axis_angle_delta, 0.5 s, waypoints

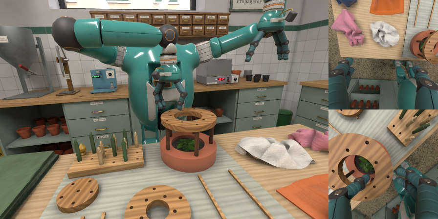R 352 -30 1000, 0 2 -100, -70 -71 -1, 59, tips 0 -39 145, 12 37 146, -12 37 146. L 370 337 1157, 0 0 -100, 0 -100 0, 126, tips 0 75 145, 12 -74 147, -12 -74 147. Base. Camera 900 -151 1160, -94 17 -30, 19 98 -4

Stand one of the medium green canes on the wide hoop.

right position: -0.2 -5.4 -0.1; rotation: -0.99 0.07 -0.09 0.5; gripper: 3.0; thumb: 0.0 1.6 0.0; index: 0.0 -1.6 0.0; middle: 0.0 -1.6 0.0
left position: 0.0 0.0 0.1; rotation: -0.71 0.69 0.14 0.3
base: -0.1 0.0 0.0
